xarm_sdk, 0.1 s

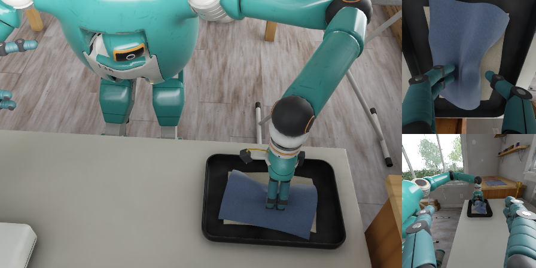R 447 -88 315, -7 99 -7, 100 7 -2, 126, tips 0 -75 146, 12 74 147, -12 74 147. L 483 404 39, 0 1 -100, -100 4 0, 57, tips 0 39 146, 12 -34 147, -12 -35 147. Camera 960 273 763, -65 -4 -76, -7 100 0
right.set_servo_cartesian([446.8, -88.3, 315.0, -162.1, -85.8, 76.4])
right.set_gripper_position(850)
right.move_thumb(0.0, -74.9, 145.6)
right.move_index(11.5, 73.6, 146.7)
right.move_middle(-11.5, 73.6, 146.7)
left.set_servo_cartesian([483.2, 403.8, 39.4, 179.8, 0.5, -92.2])
left.set_gripper_position(383)
left.move_thumb(0.0, 39.0, 145.6)
left.move_index(11.5, -34.3, 147.3)
left.move_middle(-11.5, -35.5, 147.2)

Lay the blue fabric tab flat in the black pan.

right.set_servo_cartesian([446.7, -88.1, 315.1, -162.2, -85.8, 76.5])
left.set_servo_cartesian([482.2, 402.8, 55.1, 182.1, 1.2, -92.2])
left.set_gripper_position(440)
left.move_thumb(0.0, 41.7, 145.3)
left.move_index(11.5, -40.2, 146.8)
left.move_middle(-11.5, -40.2, 146.5)
